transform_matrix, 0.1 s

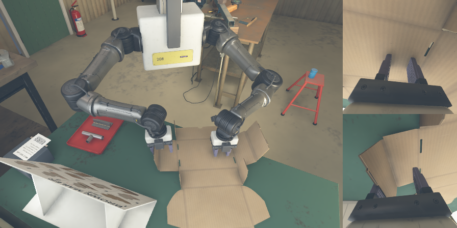R 548 -131 895, 2 12 -99, 12 98 12, 58. L 578 109 855, 0 0 -100, 12 99 0, 39. Base. Camera 1081 -188 1605, -71 13 -70, 18 98 -1
right matrix: -0.992 0.124 0.016 0.548 0.125 0.985 0.123 -0.131 -0.001 0.124 -0.992 0.895; gripper: 0.058
left matrix: -0.992 0.125 0.002 0.578 0.125 0.992 0.000 0.109 -0.002 0.000 -1.000 0.855; gripper: 0.039
base: 0.000 0.000 0.000

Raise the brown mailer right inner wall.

right matrix: -0.992 0.122 0.024 0.550 0.125 0.978 0.169 -0.106 -0.003 0.171 -0.985 0.918
left matrix: -0.992 0.125 0.000 0.576 0.125 0.992 0.000 0.108 0.000 0.000 -1.000 0.843; gripper: 0.040
